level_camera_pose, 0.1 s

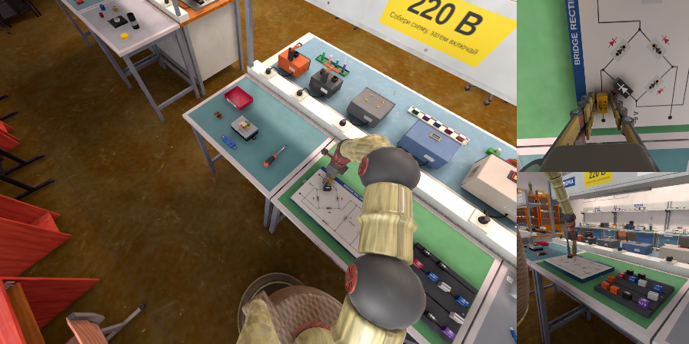R 351 1004 468, -1 100 -1, -72 -1 -70, 32. Base. Camera 1053, 0 89 45, 100 0 0
R588751367499600499428499430032 B500500500

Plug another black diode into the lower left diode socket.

R588750367
